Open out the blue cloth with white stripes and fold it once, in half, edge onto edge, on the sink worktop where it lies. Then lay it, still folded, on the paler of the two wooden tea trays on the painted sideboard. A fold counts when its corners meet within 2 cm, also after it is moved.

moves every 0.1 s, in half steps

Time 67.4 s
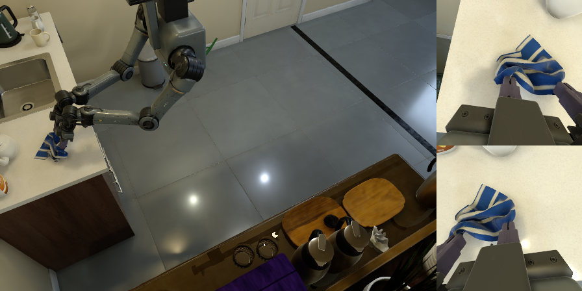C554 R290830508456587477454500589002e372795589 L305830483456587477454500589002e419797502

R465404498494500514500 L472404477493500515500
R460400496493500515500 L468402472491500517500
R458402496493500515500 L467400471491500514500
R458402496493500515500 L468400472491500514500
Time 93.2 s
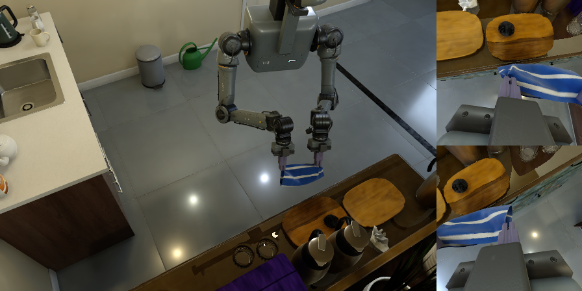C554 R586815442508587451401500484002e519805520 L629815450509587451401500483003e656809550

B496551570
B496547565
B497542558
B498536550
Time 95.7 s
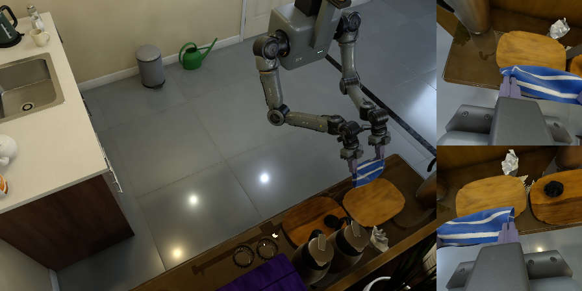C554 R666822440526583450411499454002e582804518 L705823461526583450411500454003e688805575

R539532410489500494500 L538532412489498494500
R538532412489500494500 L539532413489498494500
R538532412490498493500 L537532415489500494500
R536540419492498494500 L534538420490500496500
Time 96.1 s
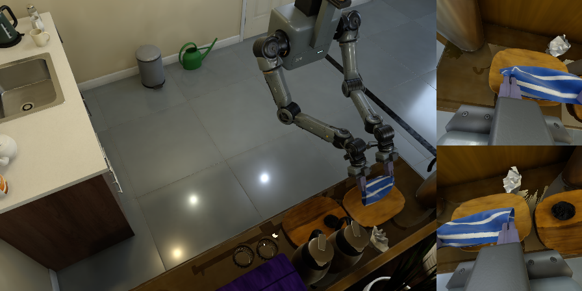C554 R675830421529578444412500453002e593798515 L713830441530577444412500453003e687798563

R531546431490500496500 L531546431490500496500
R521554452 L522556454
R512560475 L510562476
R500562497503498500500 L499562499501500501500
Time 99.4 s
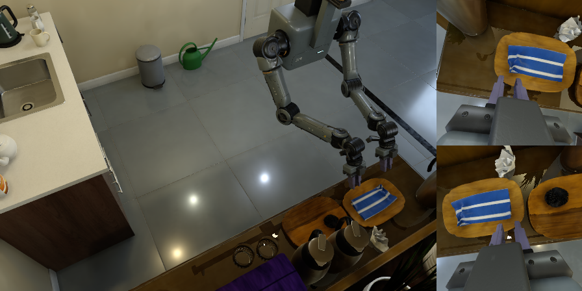C554 R666830428523588458412500453024e592799515 L711830452523588458412500453024e686799563

R511514495497500500500 L497516489497500500500
R522530488494500497500 L495530474494500497500
R533548482490500496500 L491548459490500496500
R542562477489498494500 L488562450489498494500
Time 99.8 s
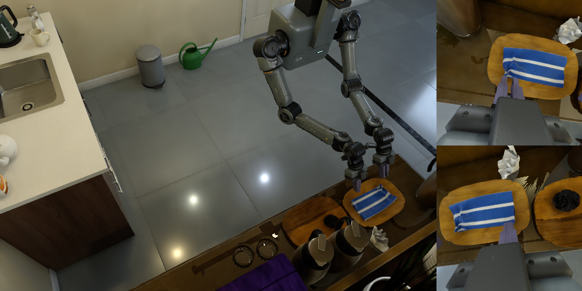C554 R672839425525585453412500453000e594797515 L709839445525585454412500452004e685797561

R540566476489498494500 L490566452489498494500
R534562478489500494500 L494560456489500494500
R520550484493500496500 L501552475
R503540489 L507542493496500498500
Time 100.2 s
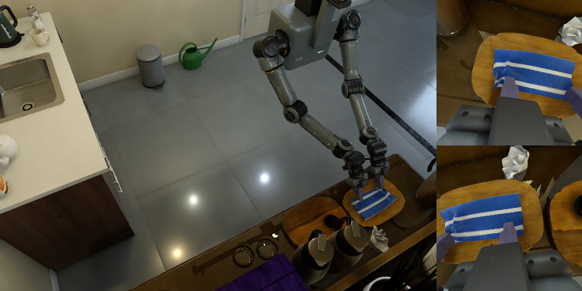C554 R678851420528581449412500452000e600793513 L709851438528581449412500452000e682792555

R490528490 L514530503
R482520490 L517518509
R482514490 L518512510
R485512493 L515512507
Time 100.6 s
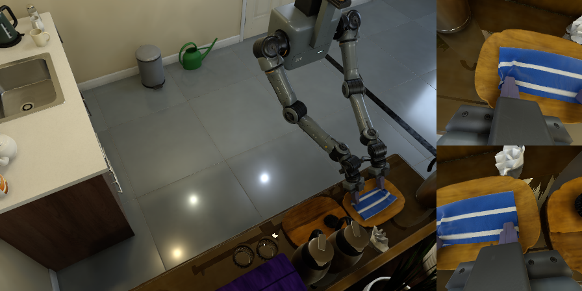C554 R674855418528581449412500452000e599792512 L712855440528581448412500452000e683793555

R489510494 L511512506
R489508494 L508508506
R493504496 L507504504
R496504498
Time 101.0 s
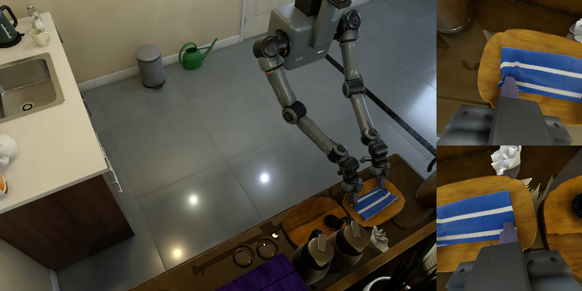C554 R673856417528581449412500452000e598793511 L714856440528581448412500452000e684793556

hold
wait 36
R497502500500500500524 L503504503500500500524
R496498501 L503500503
R497488503 L500490503503500500500
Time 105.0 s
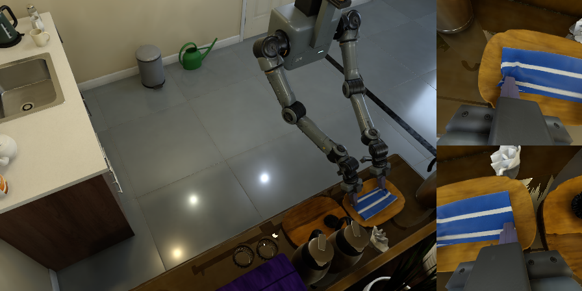C554 R672856417528581449412500452000e597793511 L714856440528581448412499452000e684793556

R500472506503500503500 L494474500
R504458507507500504500 L490460496504498502500
R503458509507500504500 L487464495506498503500
R501468507507500504500 L489470494504500502500
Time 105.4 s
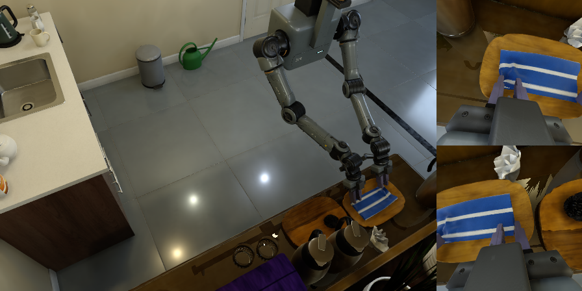C554 R672848419526583452412500452024e597794512 L712849440527583451413500452024e684793556

R500486506 L493486498
R501494501 L497496500
hold
hold
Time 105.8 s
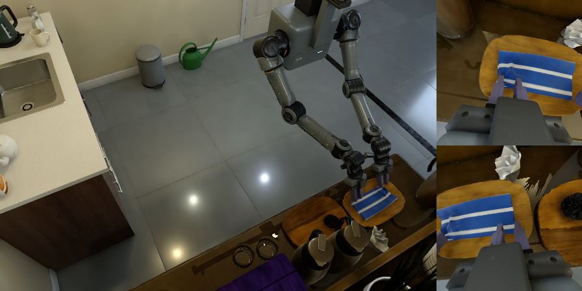C554 R672846419525585453412500452024e597793511 L712847440527583451412500452024e684792555

L500510497499502499500
L502520493496502498500
L504528493496502498500
L506528494494504500500
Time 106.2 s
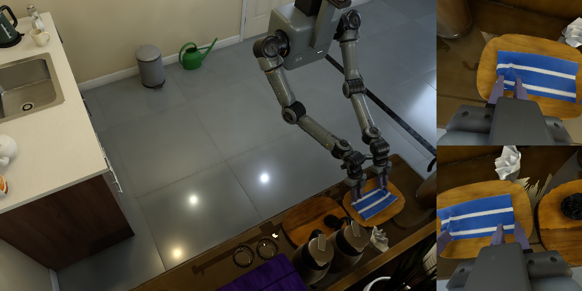C554 R672846419525585453412500452024e597793511 L712851439527582449412500453024e684792555

L511524500
L515518507499500501500
L513514507499500501500
L510512504499500501500
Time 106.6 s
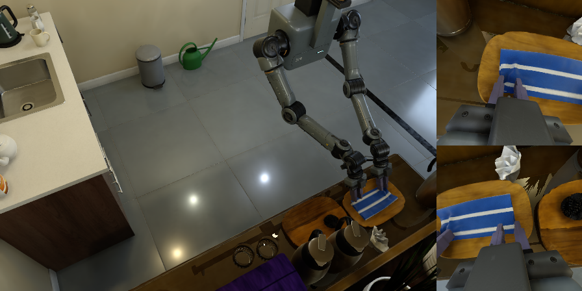C554 R672846419525585453412500452024e597793511 L714855439526581447411499454024e684792555

L508510503
L507510504
L504510504501500501500
hold
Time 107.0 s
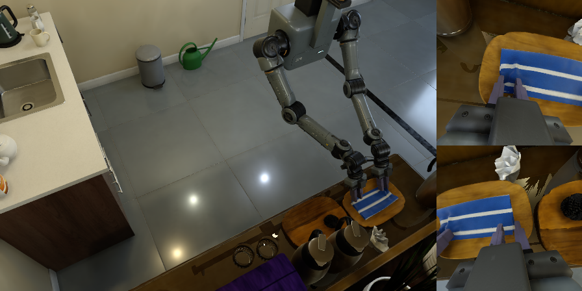C554 R672846419525585453412500452024e597793511 L716856439525581446411497454024e685792556

hold
L498508504500500500490
L496506501500500500490
L493506498501500501490
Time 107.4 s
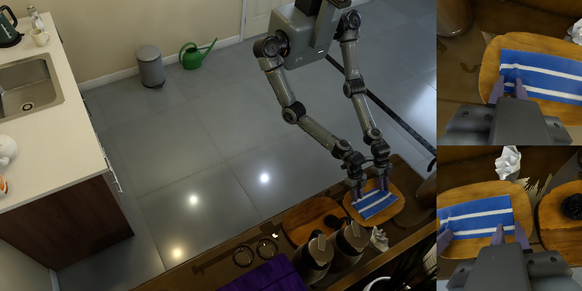C554 R673846419525585453412500452024e597793511 L715856439526580446411497454021e685792556

L489506497501500501490
L489506497501500501493
L490506498501500501493
L494506500500500500493
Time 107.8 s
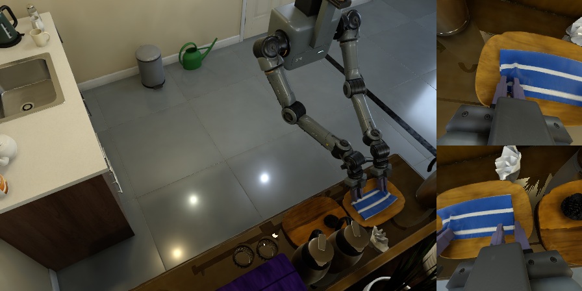C554 R673846419525585453412500452024e597793511 L714856438525581447411497454014e684791554

L496506501
L497506503501500501495
hold
hold
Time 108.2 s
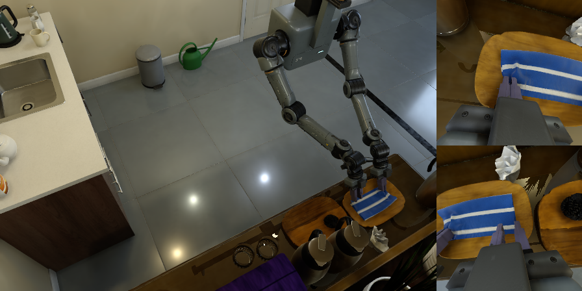C554 R672846419525585453412500452024e597793511 L714856438525581446411497454004e684791554

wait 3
L497506503
hold
hold
L498506504
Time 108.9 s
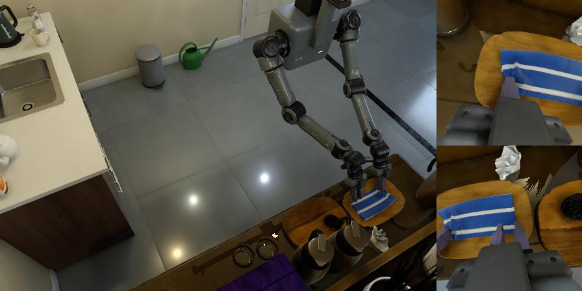C554 R672846419525585453412500452024e597793511 L714856438525581446411497454000e684791554

L500506506501500499500
L503502506503500497500
L503496509
L500478508504500499500
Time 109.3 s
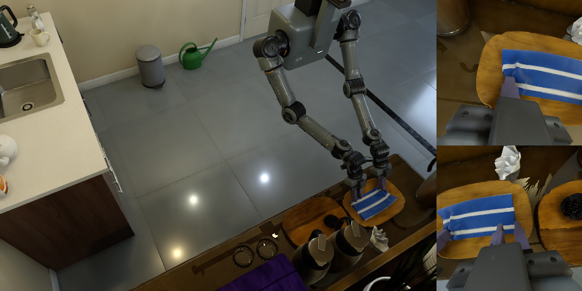C554 R672846419525585453412500452024e597793511 L714856439526581447411499454000e684792555

L494464506506500500500
L491462503506500500500
L491470503504500502500
L494484503
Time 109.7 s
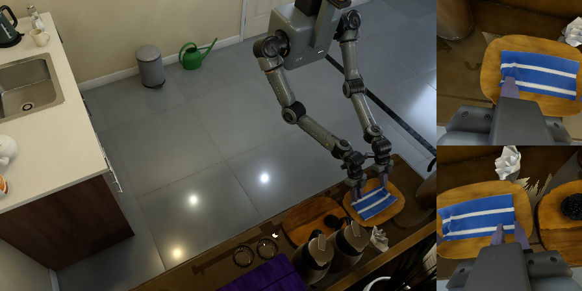C554 R672846419525585453412500452024e597793511 L713848440526583450411500454000e684793556

L497496503
hold
hold
R506510506499502499500
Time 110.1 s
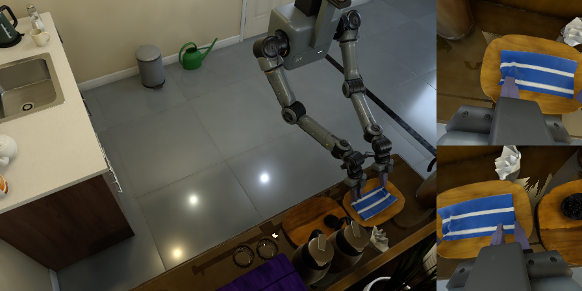C554 R672846419525585453412500452024e597793511 L712847440526583450411500454000e684793557

R512520510496502498500
R519530517493502496500
R522534518492502494500
R518534513494502497500 L500500500
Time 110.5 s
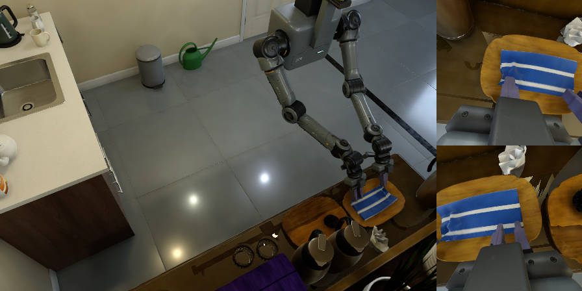C554 R676852423527582449412500453024e599794514 L712847440526583450411500454000e684793557

R510526507
R506518503
R503512500
R500506500
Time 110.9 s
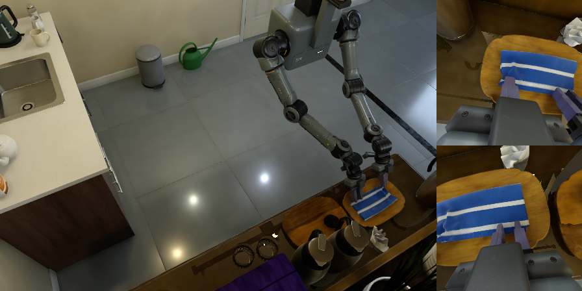C554 R678857423527581448411500454024e600793514 L712847440526583450411500454000e684793556

R499506501500500500500
hold
hold
R501506501500500500490
R503506503500500500490
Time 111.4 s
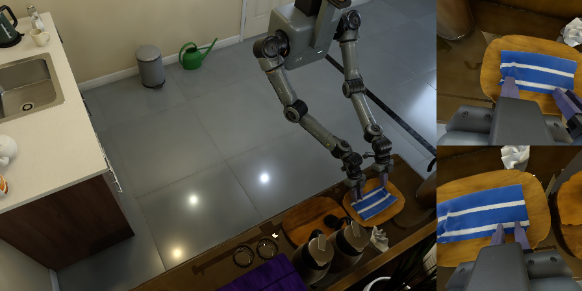C554 R678857423527581447411500454024e600793514 L712847440526583450411500454000e684793556

R506506506501500501490
R508506506
R508506506501500501491
R504506507500500500493
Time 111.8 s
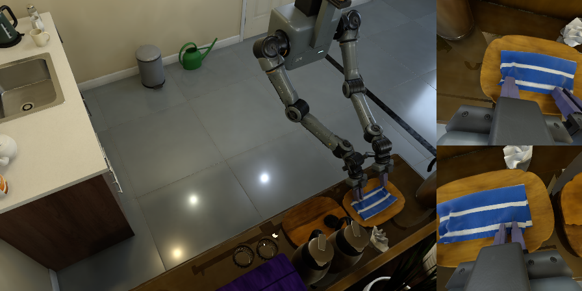C554 R680857424527581447411500454007e602792514 L712847440526583450411500454000e684793556

R503506506500500500493
R500506503501500501495
hold
hold
hold
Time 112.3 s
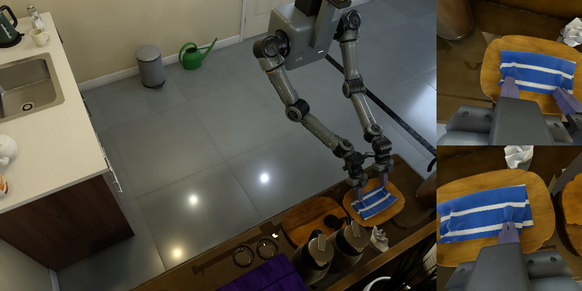C554 R680857424527581447411499454002e602792514 L712847440526583450411500454000e684793556

R496498501501498499500
R496492498501496499500
R495488491503494500500
R493486484501492501500
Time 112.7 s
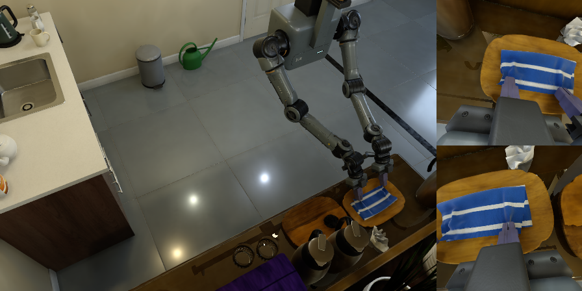C554 R680855424528581449412500452002e601792514 L712848440526583450411500454000e684793557

R491490479500490500500
R489500477500490500500
R493506484500492500500
R497508491501494499500
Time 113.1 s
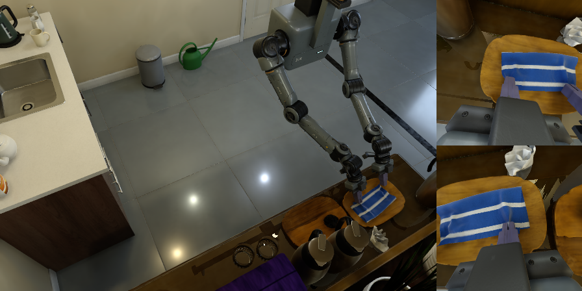C554 R678854419532581451416500446002e600791511 L712847440526583450411500454000e684793557

R499512499
R500510500
R500506500
R500502500
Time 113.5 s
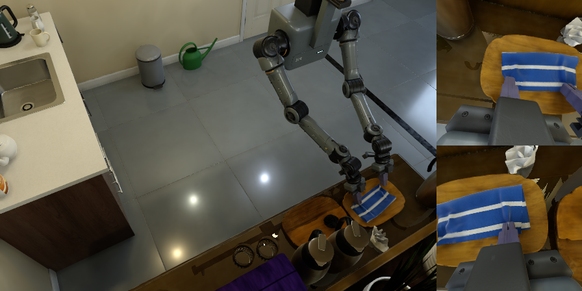C554 R678856419533581452417501445002e600790510 L712847440526583450411500454000e684793557

hold
hold
R500502500497500500500 L496510498499494499500
L492520497497490497500
R499502501499500501500 L490526496496488498500
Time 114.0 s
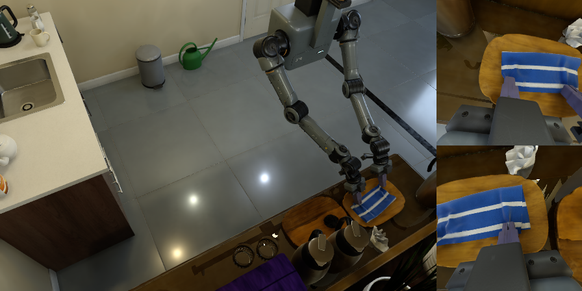C554 R678856419533581451417500445002e600791510 L712850440528582451413500451000e683793556

L493528496496488498500
L500526500499490499500
R499504501 L503520503
R500504500 L503514503
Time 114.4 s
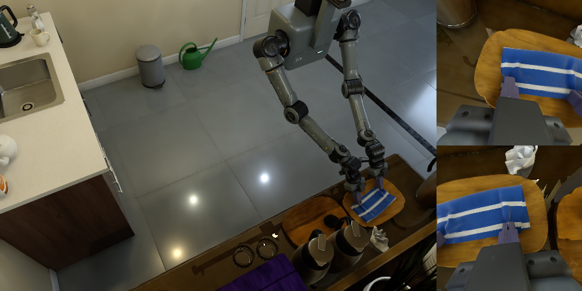C554 R678856419532581451417500445002e600791510 L711855440532581452417500445000e681791554

L501510501
hold
L500504503500500500500
hold
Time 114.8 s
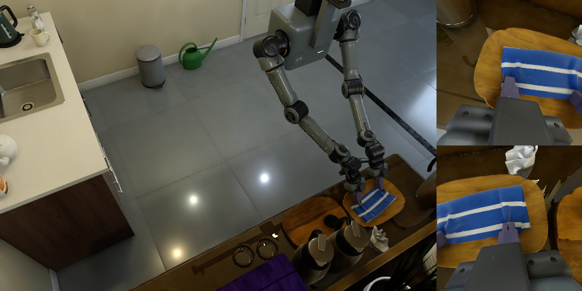C554 R678856419532581451417500445002e600791510 L711856440532581451417500445000e681791554

hold
R497504500500500500526
R496504498
R493506498500502500500 L500506503
R490506496
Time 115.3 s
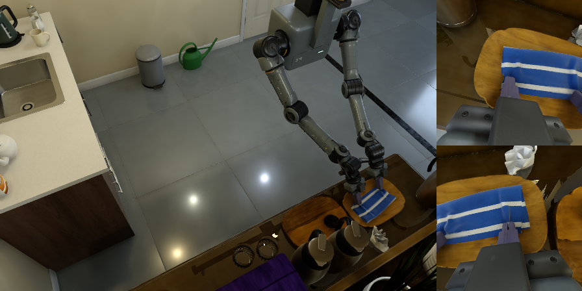C554 R678856419533581451417500445002e600791510 L711856440533581451417500445000e681791554

R489506497500502500500
R489506497 L498506504
R489500497 L498502504
R487490498501502501500 L497492503
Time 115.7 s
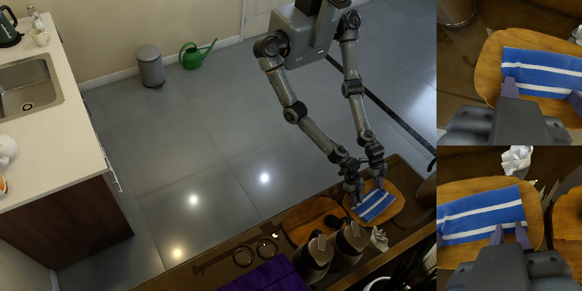C554 R676856418532581450416500446028e598792510 L711856440533581451417500445000e681791554

R486470502504504502500 L483476497
R484452504506506503500 L472460491500502500500
R483454502506508503500 L468460486
R486464502506506503500 L472470488500502500500
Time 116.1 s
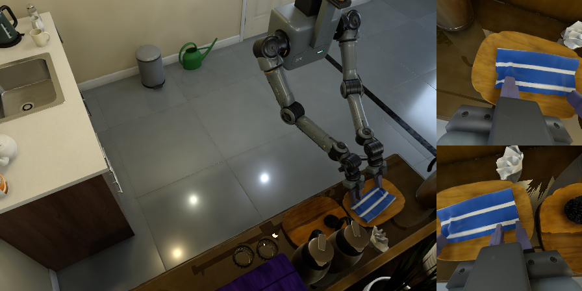C554 R672849418529583452414500449028e596794512 L707850439532581451416500445000e680792554

R491480503 L485484493
hold
L501500501
hold
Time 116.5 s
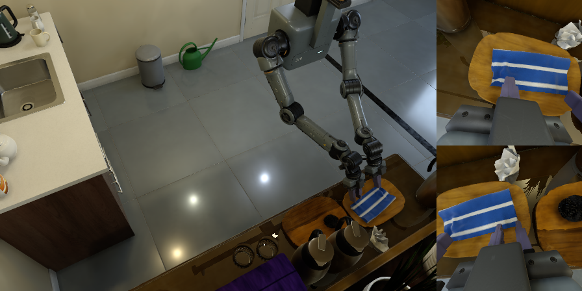C554 R671846419527584453413500450028e595795512 L704847437532581451416500446000e679791553

L500502500500500500528
L497504500
L493508498499500499500
L489516497
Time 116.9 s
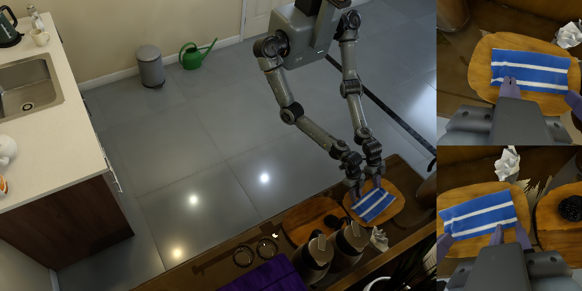C554 R671846419527584453413500450028e595795512 L704848437532581450416500446009e679791553

L485520495497500500500
L483522494496500498500
L483524497497500497500
L487516498
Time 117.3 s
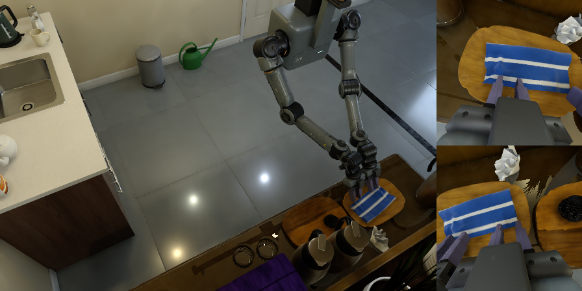C554 R671846419527584453413500450028e596795512 L700853436533579449416500446028e676791552

L493510498499500499500
hold
L499502499
hold
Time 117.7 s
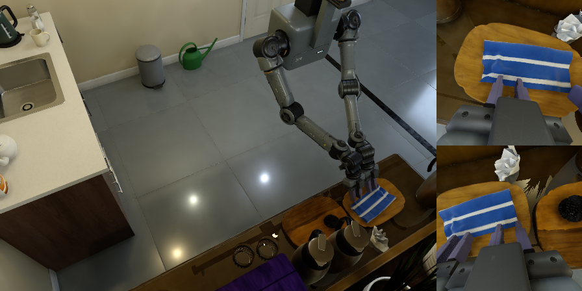C554 R671846419527584453413500450028e596795512 L699854436534579448416501446028e676790552

hold
L500502500
L499502499
L500504494
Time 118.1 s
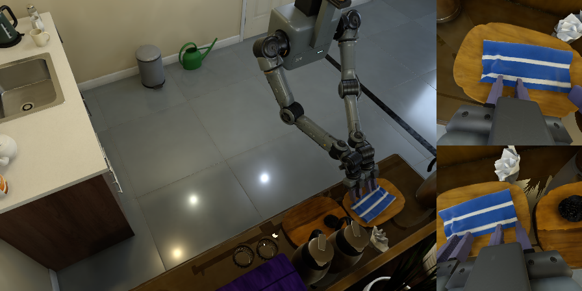C554 R671846419527584453413500450028e595795512 L699854436534579448416500446028e676790551

L500506492499502501500
L500506492
L500506494
L500504494
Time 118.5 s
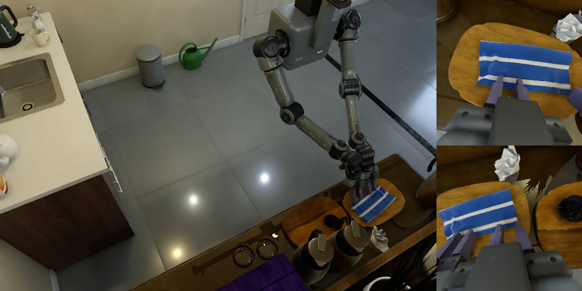C554 R671846419527584453413500450028e595795512 L699856434533579448415500447028e675787549

L500504497
hold
L500500500
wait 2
L500502500
hold
L500504500
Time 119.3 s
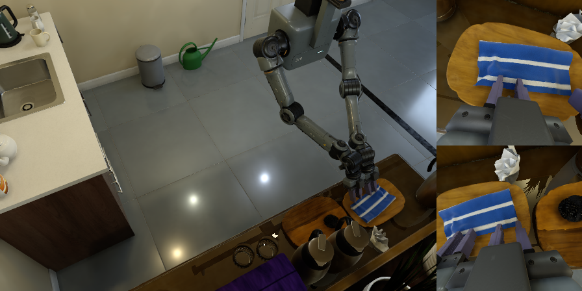C554 R671846419527584453413500450028e595795512 L699856434533579448415500447028e675786548

L501506499500498500500
hold
hold
hold
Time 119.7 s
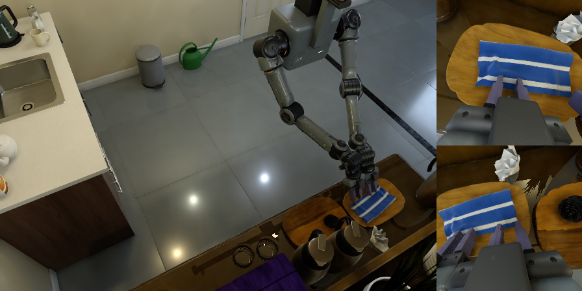C554 R671846419527584453413500450028e595795512 L699856433533578448416500446028e675785547

L497506500501500501490
L494506500501500501490
L490506498500500500490
L489506497
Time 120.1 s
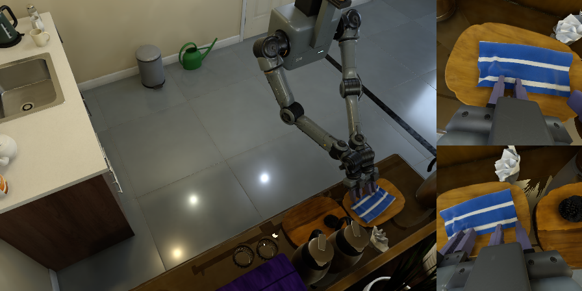C554 R671846419527584453413500450028e596795512 L698856433534578448416500446018e674784546

L489506497501500501491
L490506498501500501491
L493506498501502501491
L496506501
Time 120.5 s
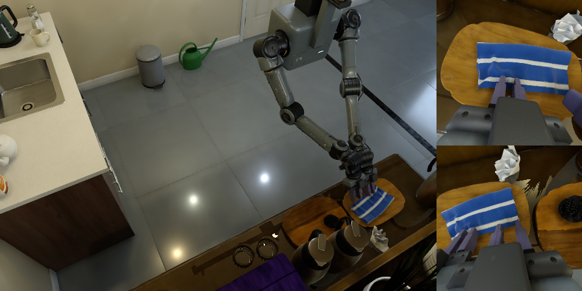C554 R671846419527584453413500450028e596795512 L697856432533579448416500446018e673782544

hold
L498506504500500500495
hold
hold
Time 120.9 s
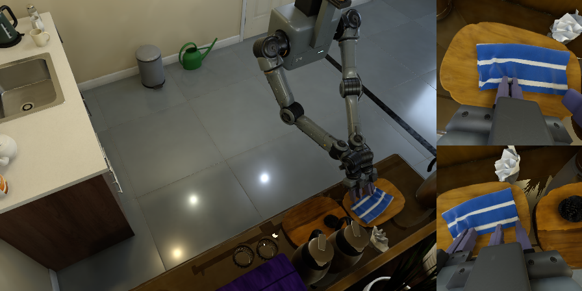C554 R671846419527584453413500450028e595795512 L697856431533578448416500446008e673782545

hold
hold
L500506503
hold
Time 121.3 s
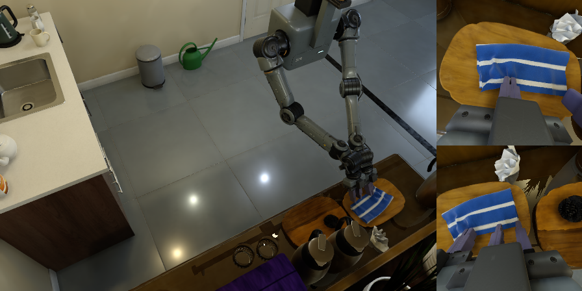C554 R671846419527584453413500450028e595795512 L697856431533578448416500446002e673782545

hold
L500504503501500501522
L500502503
L500500503
L500498503
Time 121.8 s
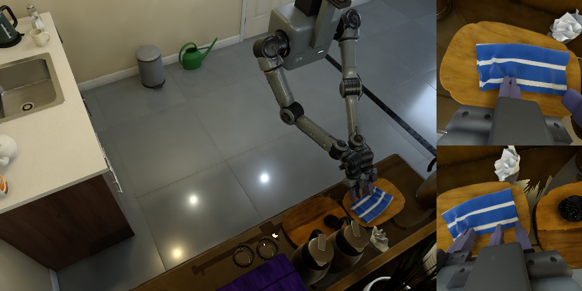C554 R671846419527584453413500450028e595795512 L697856432533579448416500446009e673782545

hold
L500498500
L499496499
L500496500
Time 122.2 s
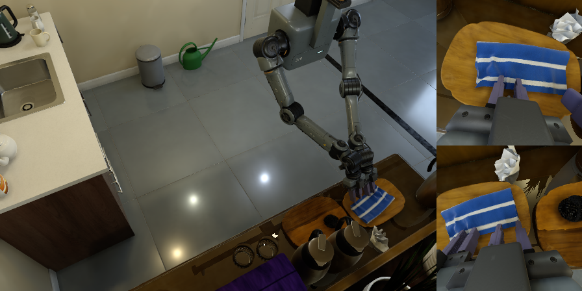C554 R671846419527584453413500450028e595795512 L697856432533579448416500446024e673783545

L500492500
L500488503
L498482504
L497478506
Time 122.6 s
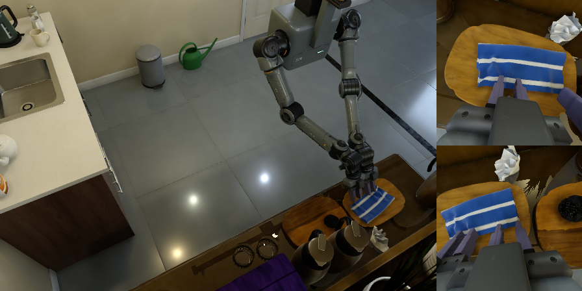C554 R671846419527584453413500450028e595795512 L696853432533579448416499446024e674786547

L498478504
L498480504
hold
L499498501
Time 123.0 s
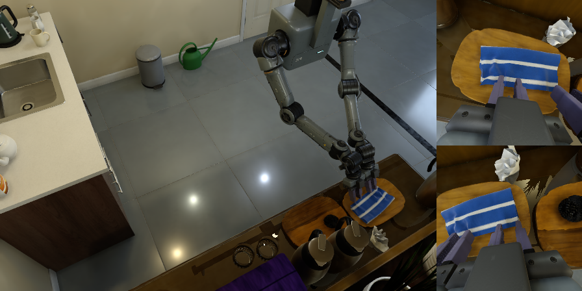C554 R671846419527584453413500450028e596795512 L696849433532579448416499446024e674788550

hold
hold
R496502498497502500500 L506500503
R490504498 L513498507
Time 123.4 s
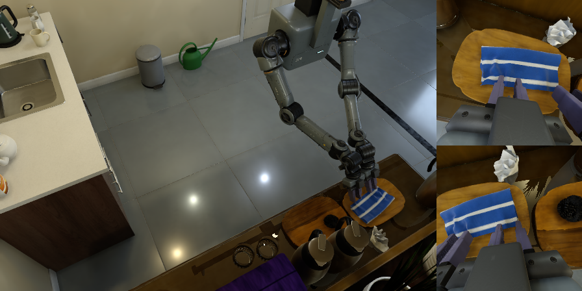C554 R670846418527583451413500451028e595795512 L697849434533579448416500446024e675789550

R484510498496500498500 L522498518501502499500
R480514497493500496500 L531496523503504500500e526524528
R475516497492500494500 L536498529e530528532
R470516498492500494500 L542496532501504501500
